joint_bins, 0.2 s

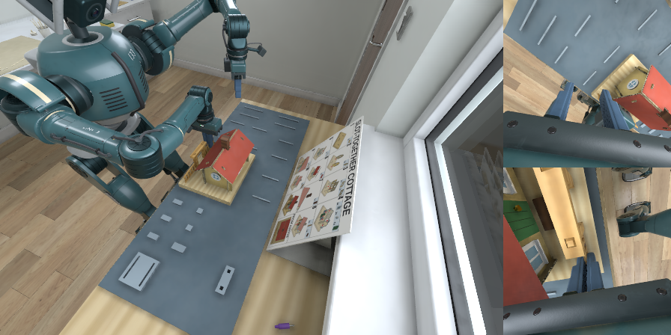R joints 85 1 -93 99 -98 88 -172, 344 82 61, 4 0 -100, -100 -1 -4, 3. L joints 132 51 -117 113 -65 86 82, 404 223 231, 2 -1 -100, 47 -88 2, 42. Torso joints 299. Base. Camera 710 -463 679, -21 62 -76, 93 37 5

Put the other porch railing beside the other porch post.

128 128 128 128 128 128 128 49 128 128 128 128 128 128 128 97 128 128 128 128
